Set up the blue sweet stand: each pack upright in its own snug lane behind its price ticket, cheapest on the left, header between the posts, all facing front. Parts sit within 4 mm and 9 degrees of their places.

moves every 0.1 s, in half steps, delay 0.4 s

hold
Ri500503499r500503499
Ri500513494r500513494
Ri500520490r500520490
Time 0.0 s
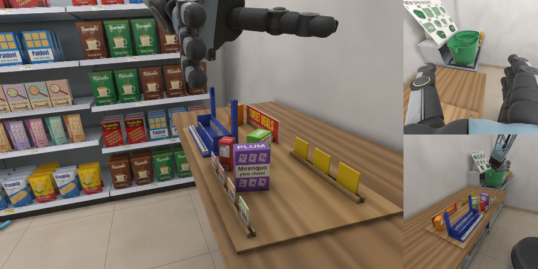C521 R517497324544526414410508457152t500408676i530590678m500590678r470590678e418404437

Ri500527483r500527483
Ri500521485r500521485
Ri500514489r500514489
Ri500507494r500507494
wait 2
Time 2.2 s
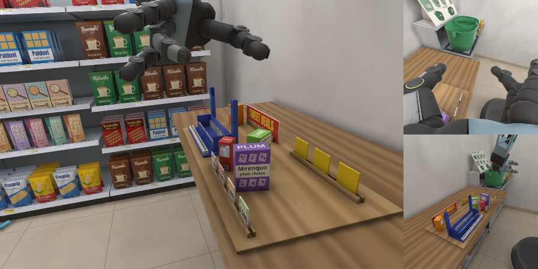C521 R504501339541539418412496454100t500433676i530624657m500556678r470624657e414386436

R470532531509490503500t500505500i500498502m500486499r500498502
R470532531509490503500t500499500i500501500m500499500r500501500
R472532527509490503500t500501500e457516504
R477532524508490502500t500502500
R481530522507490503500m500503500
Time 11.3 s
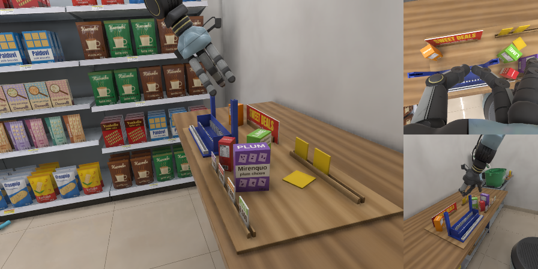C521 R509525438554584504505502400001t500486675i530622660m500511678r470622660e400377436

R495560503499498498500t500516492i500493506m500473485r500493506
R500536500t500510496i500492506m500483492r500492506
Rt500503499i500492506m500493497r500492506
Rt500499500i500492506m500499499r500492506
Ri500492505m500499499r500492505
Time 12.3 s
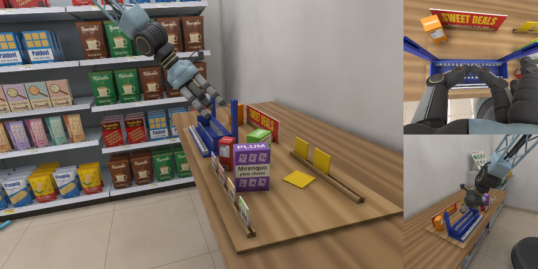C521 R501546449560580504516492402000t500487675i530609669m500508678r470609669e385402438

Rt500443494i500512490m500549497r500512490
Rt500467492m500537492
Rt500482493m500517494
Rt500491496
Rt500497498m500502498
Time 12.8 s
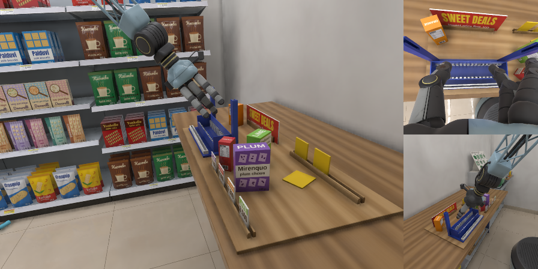C521 R501546449560580504516492402111t500432684i530620661m500566686r470620661e385402438

R500484500t500503499m500497499
R500460500t500508500m500493500
R500438500t500510499m500491500
R499432498t500510499m500490500
R502424499t500509499m500490499
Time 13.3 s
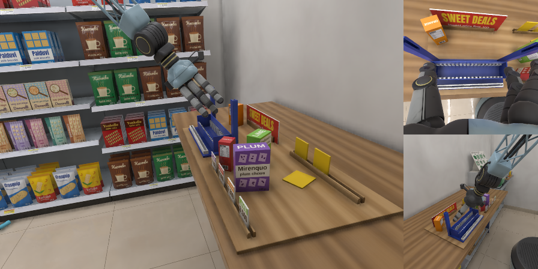C521 R501545448560580504516492402152t500408677i530624657m500589678r470624657e385402438

R503414498t500507499m500490499
R511410488499500503500t500506500m500490500
R521414474499500506500t500506500m500490500
R539432461499500510500t500507500m500489500
R553454449500498514500t500508500m500488500
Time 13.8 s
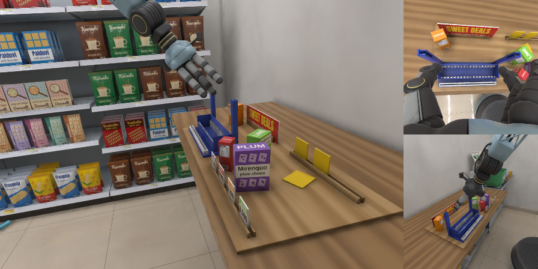C521 R501528449560580504517492402128t500422676i530624657m500574678r470624657e385388438

R561476444499496517500t500508500m500488500
R560492445500494519500t500508500m500489500
R555502445499494517500t500509500m500489497e599476479
R551508443499496517500t500509500m500489492e588490481
R545514440497496514500t500509500e587494480
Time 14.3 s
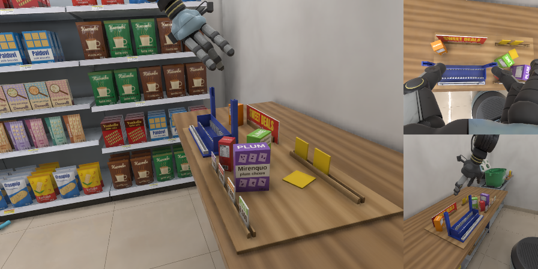C521 R509511439553585504518493402102t500432676i530624657m500557678r470624657e398364433

R543516437496498512500t500509500m500495493e586494475
R539520435493500512500t500509499m500496492e576496477
R535520437492500510500t500510495m500496493e570504479
R529520441492500510500t500511490m500498496
R525520443493500507500t500509490
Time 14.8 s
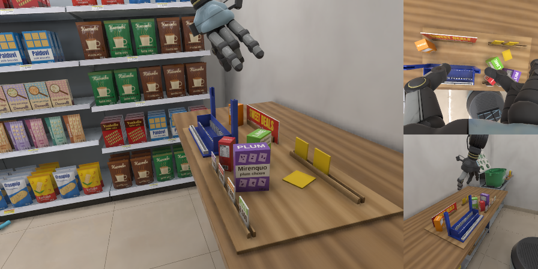C521 R522513425541591505524495403074t500443676i530624657m500541671r470624657e422358427

R528522439493498507500t500505492
R532528432492498510500t500503494
R539536427491498513500t500502498i500500501m500498499r500500501e571530478
R544540424493494514500t500502502i500498502m500492497r500498502e578538473
R547544429496490517500t500498501i500500501m500501500r500500501e582544469
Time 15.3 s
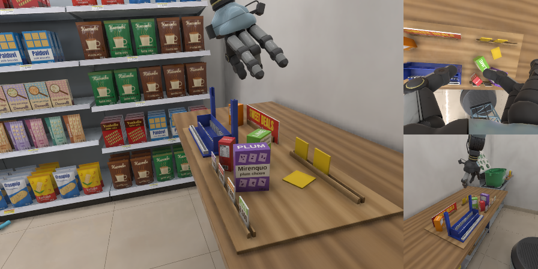C521 R530518409533594499524490404054t500459667i530624657m500536663r470624657e439359422

R550548434500486519500t500498499m500503501
R556554443501484521500t500499497
R558558446504480521500t500500498
R554562451504478521500
R551566453506480520500
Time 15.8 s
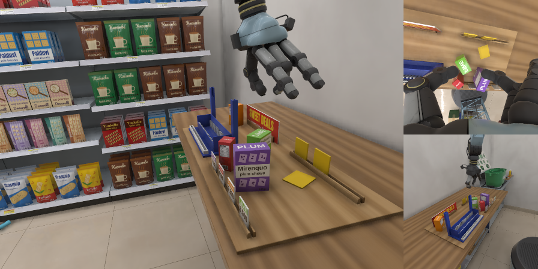C521 R541528390521598495532488406049t500461664i530624657m500534662r470624657e457368417

R540570462503484515500
R528574473502488511500
R513574487
R503570493
R500560500
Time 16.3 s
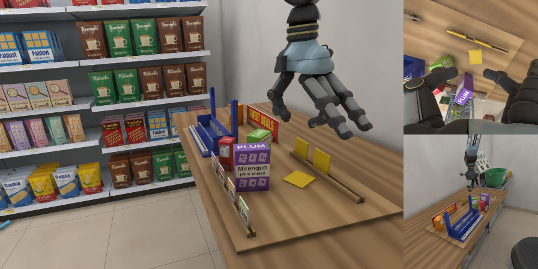C521 R554545377503600500549498413052t500461661i530625657m500536663r470625657e480386404

R500550500
R500544500
R499544498
R500530500
R498514501
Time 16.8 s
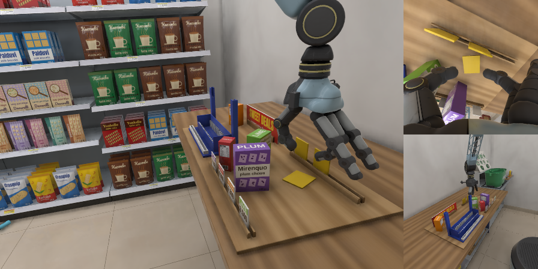C521 R557563374499600500553500415052t500461661i530625657m500536663r470625657e487403397

hold
hold
R501510497
R500520493
R500528493
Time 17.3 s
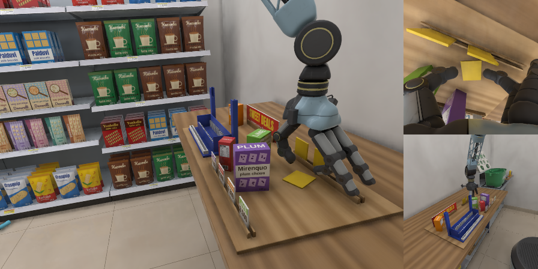C521 R557570374500600500552500415052t500461661i530625657m500536663r470625657e489411395

R500528496
R498524497
R500516500
R502510499
hold
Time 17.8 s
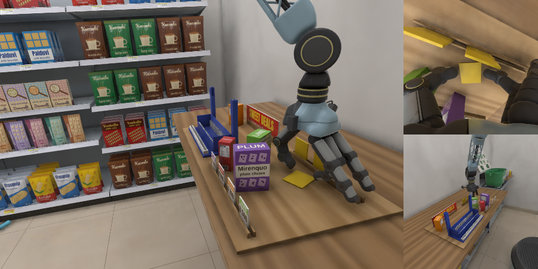C521 R557574373500600500552500415052t500461661i530625657m500536663r470625657e489413394

hold
R499508498t500504498m500496498
Rt500505498m500495498
Rm500495498
Rt500503499
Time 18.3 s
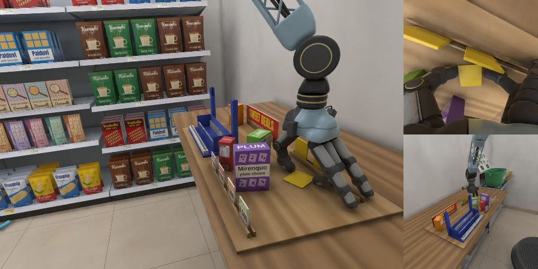C521 R557577373500600500553500415052t500461660i530625657m500536662r470625657e489416394

Rt500499501i500499501r500499501
Rt500501501i500495505m500495499r500495505
Ri500493506r500493506
Rt500502500i500492507m500495499r500492507
Rt500502499i500493506r500493506
hold
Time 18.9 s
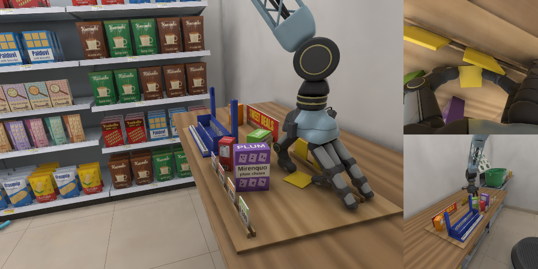C521 R557577373500600500552500415045t500464658i530624657m500533660r470624657e489417394

Rt500503498i500494504r500494504
R498500501
R498492501i500494504r500494504
R498486501i500492505m500496499r500492505
R497482499i500492505r500492505
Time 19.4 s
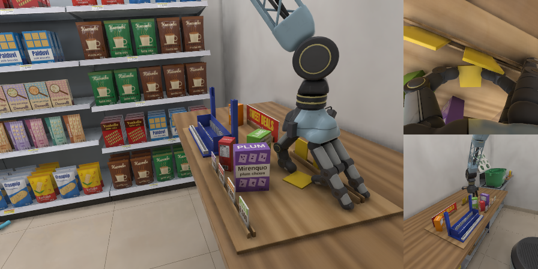C521 R557577373501600499552499415044t500464659i530617664m500531660r470617664e489417394

R499480498i500492505r500492505
R500480500i500492505r500493504
R498480501
R500480500
R500484500i500498501r500498501
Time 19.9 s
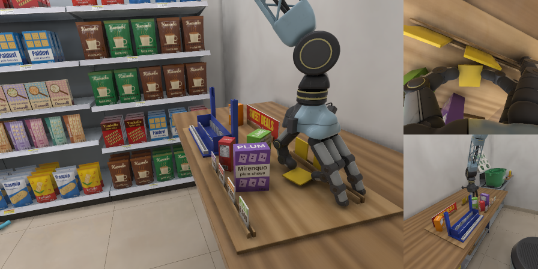C521 R557574373500600500553500415044t500464658i530609669m500531660r470607670e489414394

hold
hold
Ri500498500
hold
R500490500
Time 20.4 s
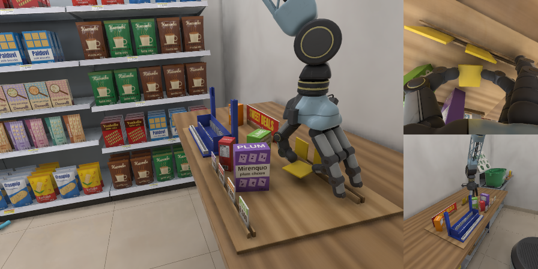C521 R557570373500600500552500415044t500464658i530602673m500531660r470601673e489410395

R499474498500502500500
R493452497501512497500
R485436495503528493500
R480426494503544491500
R473430491505556490500
R469440489508564490500e480428513
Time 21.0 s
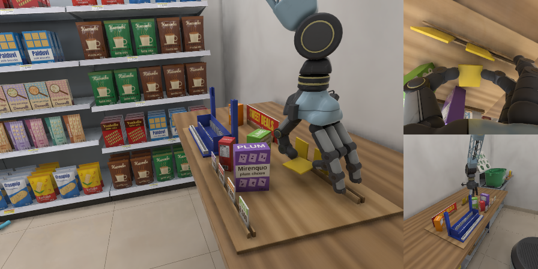C521 R556566373500600500551500414044t500464658i530599673m500531660r470601674e489408396

R467450490509566492500e484436505
R469460489510566493500
R469466489511566495500
R468470487509566496500
R467474490511566498500
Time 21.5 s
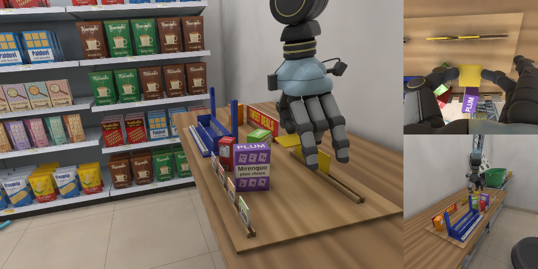C521 R550549371510599503507503400044t500464658i530600673m500531660r470601674e485387399

R467476490512566500500
R469480489513566501500
R471482488514566503500
R469486489513566506500
R469486489512566507500
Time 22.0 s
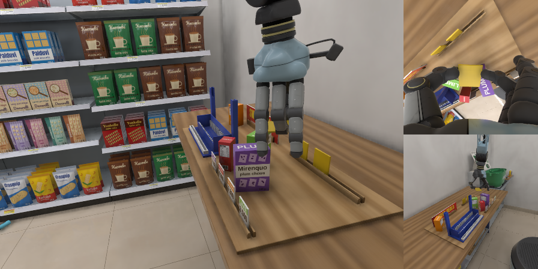C521 R542541368517598505450513415044t500464658i530600673m500531660r470601674e483374397

R469490489511566510500
R469492489511566510500
R471496488509566511500
R470500491508566512500e541470424
R470502491506566513500e547474408
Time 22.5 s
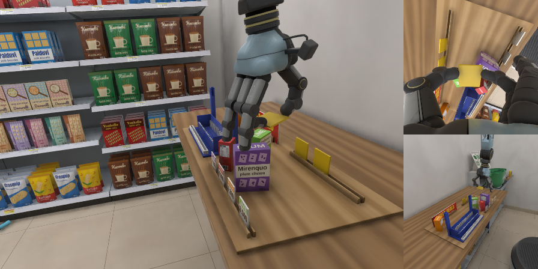C521 R534537366517598506410518461044t500464658i530600673m500531660r470601674e486364390

R470508491506566513500e553482394
R472514490504566514500e559494381
R473522491503560515500e556508388
R476534492501552516500e550526404
R481542493500540512500e539538439
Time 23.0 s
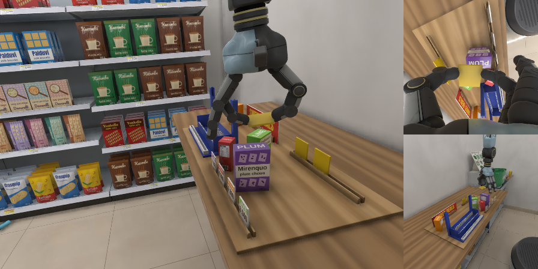C521 R526537363511599504403510521044t500464658i530600673m500531660r470601674e494356374

R489542498500522507500
R497530499499508503500
R498514501
hold
R499500498
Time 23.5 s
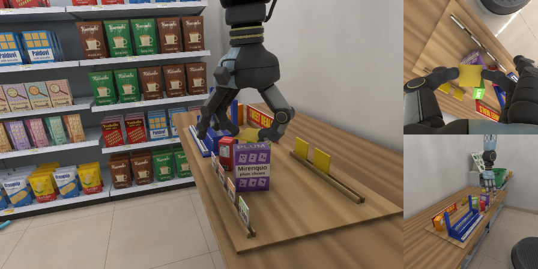C521 R520544361502600502422500563044t500464658i530600673m500531660r470601674e506360352

hold
R500504500
R501510502
R503516501
R502518499
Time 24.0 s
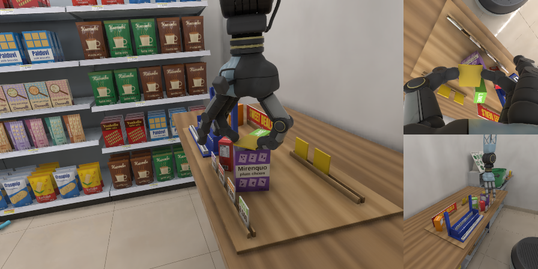C521 R520547361501600502423500564044t500464658i530600673m500531660r470601674e507364351

R502514499500502500500
hold
hold
hold
Rt500502499
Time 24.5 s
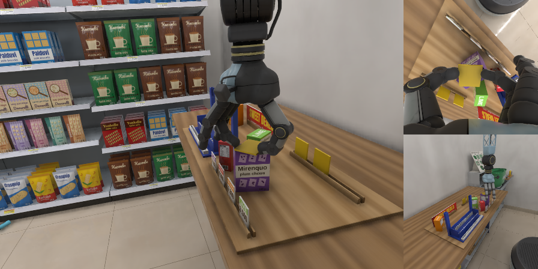C521 R520551361501600502423499564044t500464658i530600673m500531660r470601674e508366352

Rt500501500m500499500
Rt500500501m500501500
hold
Rt500499501m500502500
Rt500498502m500502500
Rt500497504m500502500
Rm500502500
hold
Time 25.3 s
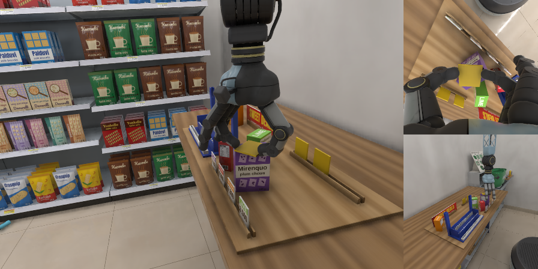C521 R520551361501600502424499565044t500464659i530600673m500532660r470601674e508367352

hold
Rt500500499i500511494m500502503r500511494
Ri500518489r500516490
Rt500501498i500518489r500516489
Rm500502502r500511492
Rt500500499i500505496r500506495
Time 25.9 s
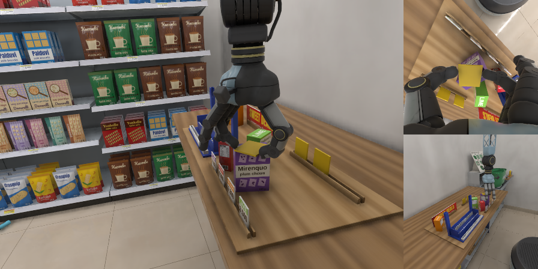C521 R520551361501600502424500565050t500461663i530600673m500535660r470601674e508367352

R500500500
R500490500r500501499
R498476501m500502502r500502498
R500460500i500502499m500501500r500502498
R500452500i500503498m500500499r500503497
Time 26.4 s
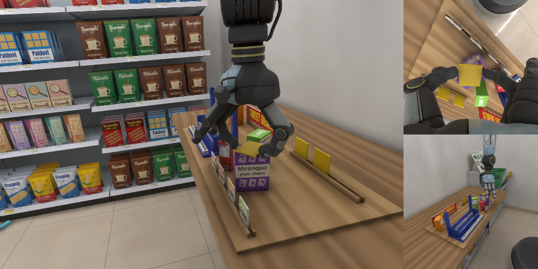C521 R520551361501600502424499565050t500462661i530620661m500535662r470621660e508367351

R500454500i500503498r500508493
R500462500
R501478502i500501499
Ri500502498r500503497
Rr500505496
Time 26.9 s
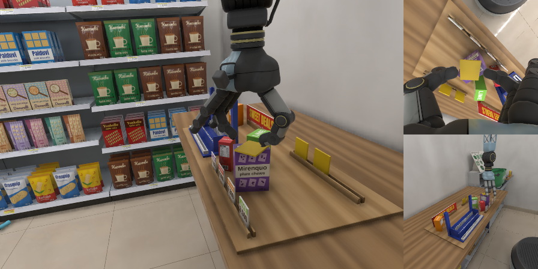C521 R520544361501600502424500565052t500461661i530623659m500537663r470615665e507360349

hold
Rr500505496
Rt500493507i500503497m500506506r500502498
Rt500479514m500523514r500501499
Rt500459516m500535515r500501499
